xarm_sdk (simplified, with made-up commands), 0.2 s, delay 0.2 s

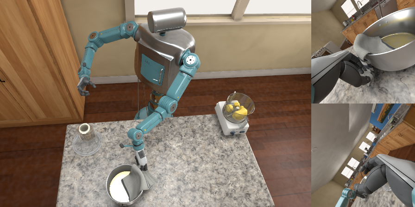R 530 -162 259, -3 98 21, 100 4 0, 44, tips 15 18 124, 21 76 125, 4 77 125. L 646 337 36, 13 1 -99, -31 -95 -5, 19, tips 15 -30 124, 21 -63 125, 4 -64 125. Camera 975 607 1289, -49 -31 -81, -61 79 7
right.set_servo_cartesian([530.1, -162.0, 259.4, -0.5, -77.9, -87.5])
right.set_gripper_position(386)
right.move_thumb(15.3, 17.6, 124.1)
right.move_index(21.1, 75.9, 125.5)
right.move_middle(4.1, 76.6, 125.2)
left.set_servo_cartesian([646.1, 336.5, 36.4, -177.2, -6.9, -18.3])
left.set_gripper_position(164)
left.move_thumb(14.7, -30.0, 124.4)
left.move_index(21.1, -63.3, 124.9)
left.move_middle(4.2, -63.7, 125.0)

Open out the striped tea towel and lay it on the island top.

right.set_servo_cartesian([529.9, -161.9, 259.5, -0.4, -77.9, -87.5])
right.set_gripper_position(388)
right.move_thumb(14.6, 17.6, 123.8)
right.move_index(21.0, 75.7, 125.2)
right.move_middle(4.1, 75.8, 125.4)
left.set_servo_cartesian([647.1, 336.2, 13.6, -177.2, -7.1, -18.3])
left.move_thumb(14.8, -29.8, 124.4)
left.move_index(21.1, -63.5, 124.9)
left.move_middle(4.3, -63.9, 125.0)
